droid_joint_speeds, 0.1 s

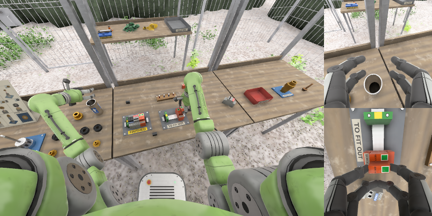R joints -5 -6 83 29 49 -133 40, 542 -154 94, 2 0 -100, 97 25 2, 37, tips 18 -24 145, 18 29 146, -18 4 139, -18 -5 139. L joints 44 -13 74 57 66 -92 74, 587 467 213, 82 -6 -57, -9 -100 -1, 54, tips 18 35 147, 18 -35 146, -18 -35 146, -18 35 147. Torso joints 719. Base. Head 0 54. Camera 106 1 715, 58 0 -81, 0 -100 0

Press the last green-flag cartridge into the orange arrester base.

[-0.01, -0.01, -0.06, 0.03, -0.05, 0.07, -0.04, 0.82, 0.000, 0.000, 0.000, 0.000, 0.000, 0.000, 0.000, 0.000, 0.000, 0.000, 0.000, 0.000, 0.00, 0.00, 0.00, 0.00, 0.00, 0.00, 0.00, 0.57, 0.000, 0.000, 0.000, 0.000, 0.000, 0.000, 0.000, 0.000, 0.000, 0.000, 0.000, 0.000, 0.000, 0.000, 0.000, 0.00, 0.00, 0.00]
